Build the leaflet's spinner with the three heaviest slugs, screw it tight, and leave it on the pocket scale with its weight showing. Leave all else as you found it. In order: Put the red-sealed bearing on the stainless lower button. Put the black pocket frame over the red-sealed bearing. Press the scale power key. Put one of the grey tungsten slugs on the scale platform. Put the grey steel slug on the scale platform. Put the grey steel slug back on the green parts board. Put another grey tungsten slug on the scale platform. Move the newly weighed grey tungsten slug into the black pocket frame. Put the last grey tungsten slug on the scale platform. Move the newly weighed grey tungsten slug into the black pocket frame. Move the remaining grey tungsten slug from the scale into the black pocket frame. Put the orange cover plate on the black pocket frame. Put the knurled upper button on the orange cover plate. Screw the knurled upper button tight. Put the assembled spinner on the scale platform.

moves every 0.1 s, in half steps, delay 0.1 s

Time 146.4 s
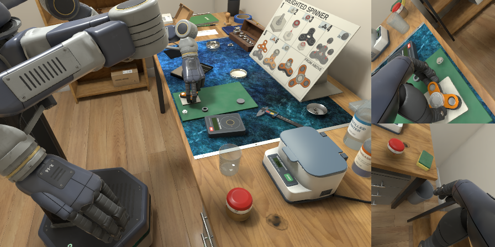C540 R455602310500600500597500474096t515488623i521606624m504606625r487607622l472604602e477543369 L498639455500600500484500599044t515483624i524426625m506423625r490459557l479460552e431613509

L498470502500498500500
L497472510500486500500r500498499l500499499
L495478525500474500500
L492486547500470500500
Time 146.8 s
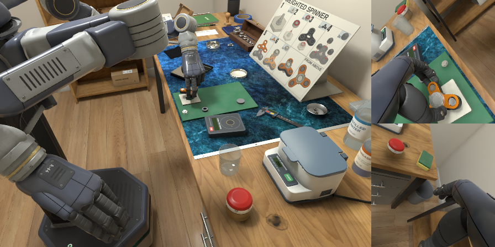C540 R455602310500600500597500474096t515488623i521606624m504606625r487607622l472604602e477543369 L498634457500600500477500597044t515483624i524426625m506423625r490458556l478458551e430613510

L490492570500468500500
L490494586500470500500e456510520
L489496592500474500500e458506520
L489496592502472500500e461506513
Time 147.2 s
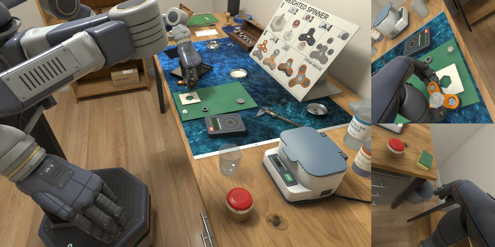C540 R455602310500600500597500474096t515488623i521606624m504606625r487607622l472604602e477543369 L496632473500600500455500589044t515483624i524426625m506423625r490457556l478458551e420616513

L488498588502470500500e463508511
L488498590500472500500
L489498592500474500500
L489498584502474502500
